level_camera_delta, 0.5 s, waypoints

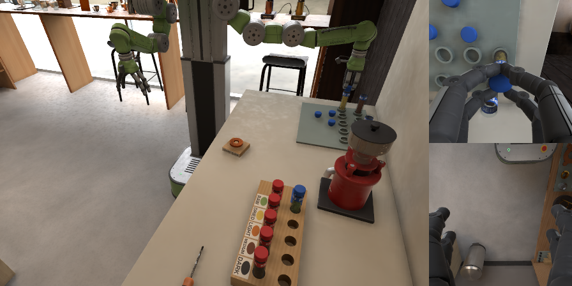R -410 533 1143, 0 100 0, 94 0 -35, 126, tips 18 -74 147, 18 74 147, -18 74 147, -18 -74 147. L 642 566 1172, 0 100 0, 33 0 94, 0, tips 19 6 146, 18 -7 146, -18 -12 146, -18 12 146. Base. Camera 711, -2 61 79, 100 3 0

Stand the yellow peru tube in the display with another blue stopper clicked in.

R497501501 L495535500500500500500t499491495i500514493m500516492r500484493 B500500500
